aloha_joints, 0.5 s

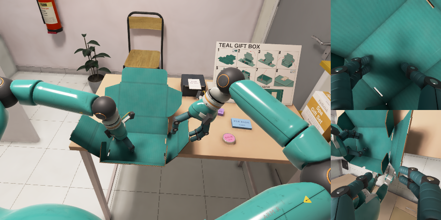R joints 138 91 -88 104 132 -82 116, 476 -212 163, -6 43 -90, 29 -86 -43, 55, tips 0 -37 146, 12 35 147, -12 36 147. L joints 130 52 -86 111 -93 73 -38, 502 14 21, 23 -12 -97, -60 -80 -5, 64, tips 0 41 145, 12 -40 147, -12 -41 147. Torso joints 311. Base. Camera 6 -220 667, 74 12 -66, 19 -98 4
[2.263, 0.911, -1.505, 1.943, -1.616, 1.281, -0.664, 0.51, 0.000, 0.041, 0.145, 0.012, -0.040, 0.147, -0.012, -0.041, 0.147, 2.414, 1.585, -1.529, 1.816, 2.299, -1.438, 2.016, 0.44, 0.000, -0.037, 0.146, 0.012, 0.035, 0.147, -0.012, 0.036, 0.147, 0.311, 0.000, 0.000, 0.000]

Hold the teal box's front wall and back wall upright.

[2.241, 0.898, -1.523, 1.938, -1.638, 1.264, -0.655, 0.53, 0.000, 0.045, 0.147, 0.012, -0.039, 0.147, -0.012, -0.036, 0.148, 2.401, 1.595, -1.549, 1.791, 2.200, -1.401, 1.561, 0.44, 0.000, -0.037, 0.146, 0.012, 0.035, 0.147, -0.012, 0.035, 0.147, 0.310, 0.000, 0.000, 0.000]
